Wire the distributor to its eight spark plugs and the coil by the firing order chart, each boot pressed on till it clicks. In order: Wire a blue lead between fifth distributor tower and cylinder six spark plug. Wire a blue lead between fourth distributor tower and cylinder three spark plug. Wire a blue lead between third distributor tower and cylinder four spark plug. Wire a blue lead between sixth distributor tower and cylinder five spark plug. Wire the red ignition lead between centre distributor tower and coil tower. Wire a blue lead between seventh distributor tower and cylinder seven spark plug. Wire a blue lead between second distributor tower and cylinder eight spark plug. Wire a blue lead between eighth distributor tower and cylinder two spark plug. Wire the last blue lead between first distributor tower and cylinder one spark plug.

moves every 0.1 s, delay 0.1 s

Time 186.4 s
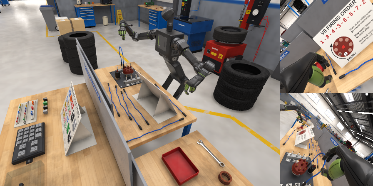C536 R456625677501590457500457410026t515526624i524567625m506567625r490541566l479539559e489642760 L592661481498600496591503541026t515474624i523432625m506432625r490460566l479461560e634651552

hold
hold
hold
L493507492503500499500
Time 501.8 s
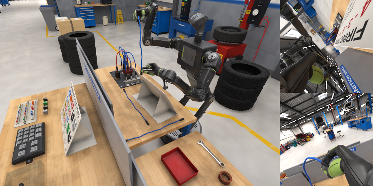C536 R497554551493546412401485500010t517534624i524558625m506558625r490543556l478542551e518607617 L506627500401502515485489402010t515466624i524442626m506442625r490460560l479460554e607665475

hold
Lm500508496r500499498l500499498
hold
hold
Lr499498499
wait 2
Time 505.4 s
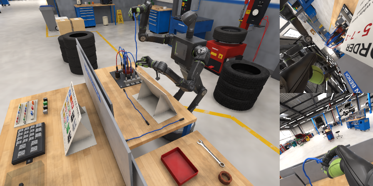C536 R486554585493546412401485500010t516534624i524558625m507559625r490543556l478542551e507607652 L495627534401502515485489402009t515466624i524442626m507442625r490457556l478458551e596665510

B491438501
B491441500
B491445501
B492450501
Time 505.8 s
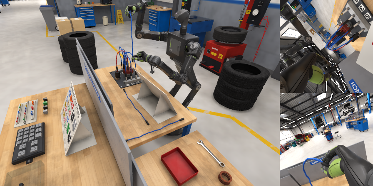C536 R478554608493546411401485500010t516534624i524558625m507559625r490543556l478542551e498607677 L487627557401502515485489402009t515466624i524442626m507442625r490457556l478458551e588665536

B493456500
B495463500
B496471500
B497480500
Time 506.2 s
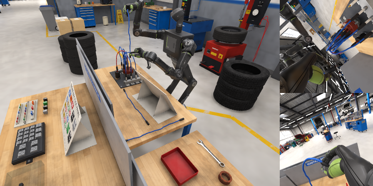C536 R471554630493546411401485500010t516534624i524558625m507559625r490543556l478542551e492607695 L480627579401502515485489402009t515466624i524442626m507442625r490457556l478458551e582665555

B498490500
hold
Rt502519494
hold
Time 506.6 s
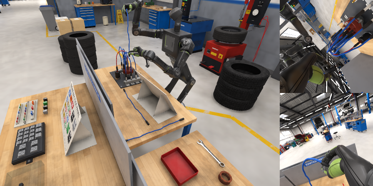C536 R469554635493546411401485500010t516534624i524558625m507559625r490543556l478542551e491607701 L479627584401502514485489402009t515466624i524442626m507442625r490457556l478458551e580665560

hold
hold
hold
hold
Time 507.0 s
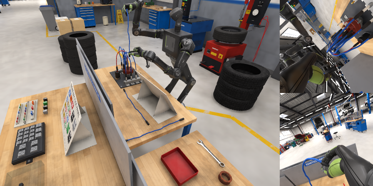C536 R470554634493546412401485500010t516534624i524558625m507559625r490543556l478542551e491607701 L479627583401502515485489402009t515466624i524442626m507442625r490457556l478458551e580665560

hold
hold
R496510504 L509490503501501500500
R490522510499500500500t503519493 L516481507501502500500
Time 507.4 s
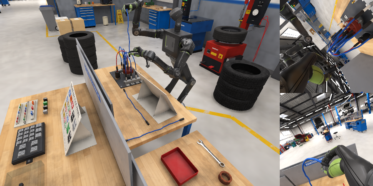C536 R470554634493546412401485500010t516534624i524558625m507559625r490543556l478542551e491607701 L479627584401502515485489402009t515466624i524442626m507442625r490457556l478458551e580665560

R486532515 L522474509502503500500
R484536517499499500500 L524471511502504499500
R481541518499499499500 L528468512502504499500
R479545518 L530467512503504500500
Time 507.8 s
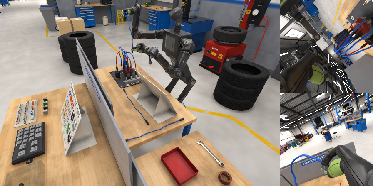C536 R464567639494545411401485499010t516534624i524558625m507559625r490543556l478542551e489621707 L487617587402503519481492402010t515466624i524442626m507442625r490457556l478458551e581663557

R479547519499500500500 L529472514503505500500
R479547519499500500500 L525480515503505500500
R479546519499500500500 L520492517502504500500
R479547519499500499500 L515504518502503500500
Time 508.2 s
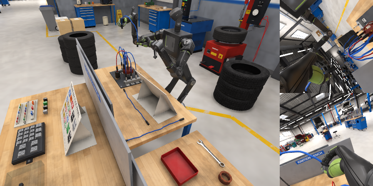C536 R456584646495544410401485499010t516534624i524558625m507559625r490543556l478542551e492640717 L497607592403502524476495403010t515466624i524442626m507442625r490457556l478458551e582660554

R479547519499499499500 L509517519502503500500
R479547519498499500500 L505527520
R480548518496499499500 L502536521501502500500
R482550518495498498500 L500541522
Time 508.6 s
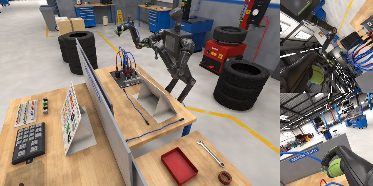C536 R446608655496542409401486498010t516534624i524558625m507559625r490543556l478542551e500657726 L503613601404502528472498404010t515466624i524442626m507442625r490457556l478458551e586666557

R485551517493497497500 L498541521501502500500i498510497m499507497
R486551516491497497500 L496539519
R487552515490496497500 L494537516501501499500
R488553515489495496500 L492534513
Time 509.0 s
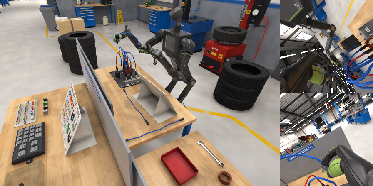C536 R439630662502532405401490495010t516534624i524558625m507559625r490543556l478542551e511671731 L501630610405502531469499405010t515466624i524441626m506442625r490457556l478458551e592678565

R489554515488494495500 L489530512500501500500
R489554515488495496500 L487527510
R490552512489495496500 L486524508
R492549509490495496500 L485523507
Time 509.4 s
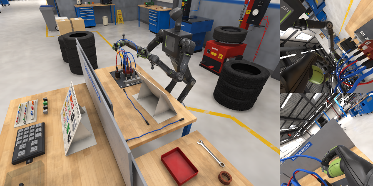C536 R434652669512515402401495488010t516534624i524558625m507559625r490543556l478542551e520680729 L496644616405502532468500405010t515466624i524441626m506442625r490457556l478458551e593683572

R494541502491495497500 L484522506
R497532495493496498500 L484521505
R500522486496498499500 L485521505
R504514479498499499500 L485521506
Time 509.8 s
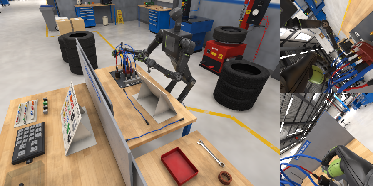C536 R431669671518501402402498482010t516534624i524558625m507559625r490543556l478542551e521682723 L489653618405502532468500405010t515466624i524441626m506442625r490457556l478458551e591685577

R506506474 L486520506
R507502473 L487518505
R506500475 L488515504e493497501
R505499479500500500500 L491511503e495495494
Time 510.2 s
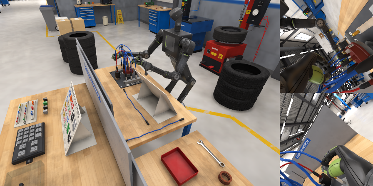C536 R433674662520498402402498480010t516534624i524558625m507559625r490543556l478542551e522684717 L482662621405502532468500405010t515466624i524441626m506442625r490457556l478458551e588687582

R504499485 L494508501e497496495
R503499491 L497505501
R503499496 L499501501
R502498498 L501500501
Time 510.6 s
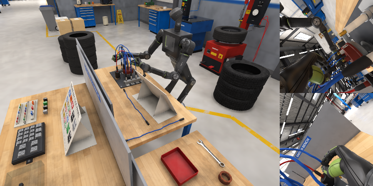C536 R434675654520498402402498480010t516534624i524558625m507559625r490543556l478542551e523685714 L478667622405502532468500405010t515466624i524441626m506442625r490457556l478458551e586685581

hold
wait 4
R502499499 L502498499
hold
hold
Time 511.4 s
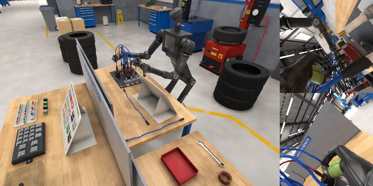C536 R434675654520498402402498480010t516534624i524558625m507559625r490543556l478542551e523685713 L478668622405502532468500405010t515466624i524441626m506442625r490457556l478458551e586685581

L501499499
hold
R502499500 L501499500
R503506500499500502500 L501504501501498499500
R504514501498500503500 L501510501503497498500
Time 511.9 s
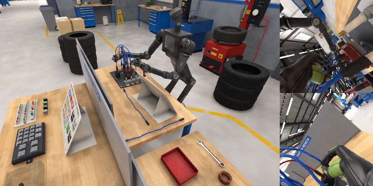C536 R435675653520498402402498480010t516534624i524558625m507559625r490543556l478542551e523685713 L478668622405502532468500405010t515466624i524441626m506442625r490457556l478458551e586685581

R504519501497500503500 L502512502503497498500
R503518501497500503500i498491497m499491496 L502512501502497499500
R503513500 L502508500
R502507500500500501500 L501505499501500499500
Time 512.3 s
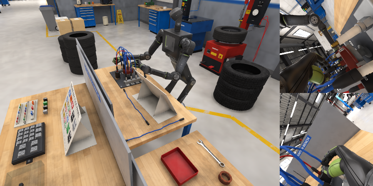C536 R436683654520494402402493480010t516534624i524558625m507559625r490543556l478542551e524686711 L478673622404503528473504404010t515466624i524441626m506442625r490457556l478458551e589688583

R501503499
R501500499 L501499500500500500500
hold
hold
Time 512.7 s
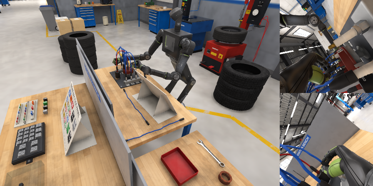C536 R436684654520494402402492480010t516534624i524559625m506559625r490543556l478542551e524686710 L478674622404504528473505404010t515466624i524441626m506442625r490457556l478458551e589688584

hold
R501499499499500501500 L502500500501500502500t502481493i498511496
R501500499 L502502500501500503500
R501501499 L502502500501500503500
R501502500 L502502500
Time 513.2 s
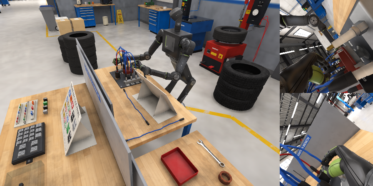C536 R436685654521494402402491480010t516534624i524559625m506559625r490543556l478542551e524686710 L478675622404501528473505404009t515466624i524441626m506442625r490457556l478458551e589689585

R501502500 L502502500
R501502500 L501503500
R501502500 L501503500
R501502499 L501503500
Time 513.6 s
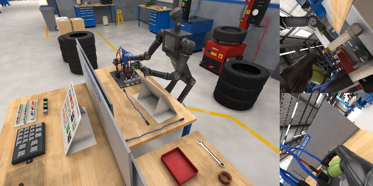C536 R436686654521494402402491480010t516534624i524559625m506559625r490543556l478542551e524686710 L478676622404500528472505404009t514466624i524441626m506442625r490457556l478458551e590689586

R501502499
hold
L501501499
hold
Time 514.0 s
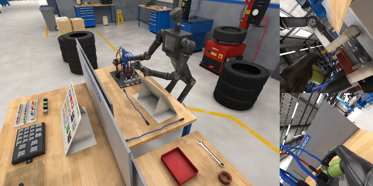C536 R435687654520493402402491480010t517534624i524559626m506559625r490543556l478542551e523685709 L478677623404500528472505404009t514466624i523441626m506442625r490457556l478458551e590689586

Lt503477491i498513495m499510495
L501501498500500499500t505466484i497519492m499516492r500500501l500500501
L500501498t506463481i496522490m499518490
hold
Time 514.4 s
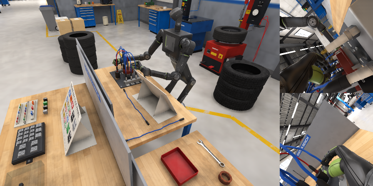C536 R435687654520493402402491480010t517534624i524559626m506559625r490543556l478542551e523685709 L478677622404500528472506404008t513465624i524442626m505442625r490457556l478458551e590689586

Rt500518493 L500502498t506463481m499519490r500500499l501500500
L499506496t506462481
L499509495
L499510495
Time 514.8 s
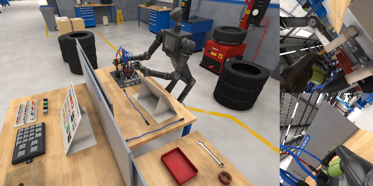C536 R435687654520493402402491480010t517534624i524559626m506559625r490543556l478542551e523685709 L478677622404500528472506404008t512465624i526442626m502442625r490457556l478458551e589689586

L498512494499499499500
L498513493
L498515493
L498515493
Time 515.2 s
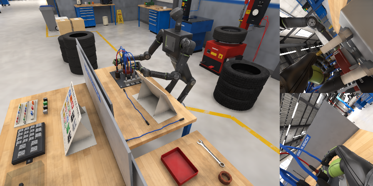C536 R436687654520493402402491480010t516535624i524559626m506559625r490543556l478542551e523685709 L477678622404499528472506404008t511464624i526441626m501442626r490457556l478458551e589689587

hold
hold
L500514494
L501515494
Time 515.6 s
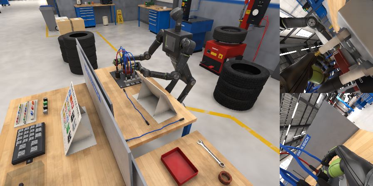C536 R436687654520493402402491480010t516535624i524559626m506560626r490543556l478542551e523685709 L477679622404498528471506404008t510464624i527441626m500441626r490457556l478458551e589689588

L501515494
L501515494
hold
hold
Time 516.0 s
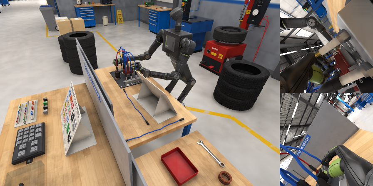C536 R436687654520493402402491480010t516535624i524559626m506560626r490543556l478542551e523685709 L478679622404498528472506404008t509464623i527441626m500441626r490457556l478458551e589690588

L501516494t510462480i493524490m505521489
L501518495
L501518495t511462480i494525489m504522488
L500516495i497526488
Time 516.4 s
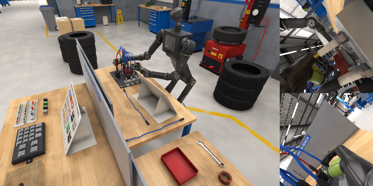C536 R436687654520493402402491480010t516535624i524559626m506560626r490543556l478542551e523685709 L478680622404498528472506404008t506462623i522440627m504439627r490457556l478458551e590690588

L500516495
hold
hold
L500516493t514462479i495526488m501526486
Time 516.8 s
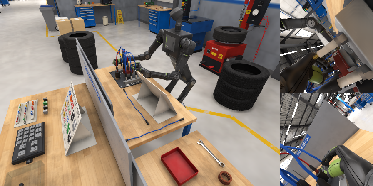C536 R436687654520493402402491480010t516535624i524559626m506560626r490543556l478542551e523685709 L478680622404498528472506404007t506462622i524441627m504438627r490457556l478458551e590690588

L499517493t515460477i495527487m501526485
Lm500527485
L499515493
hold
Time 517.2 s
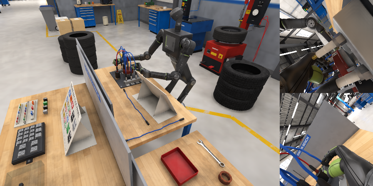C536 R436687654520493402402491480010t516535624i524559626m506560626r490543556l478542551e523685709 L478681622404498529471506404007t506462622i524441627m506438627r490457556l478458551e590690588

L499516492
hold
hold
Rt502527488i497485494m499485492 L499513493t507478492i498514495m499514494
Rt504534483i496481492m499481490 L499510495t500501500i500501500m500501500
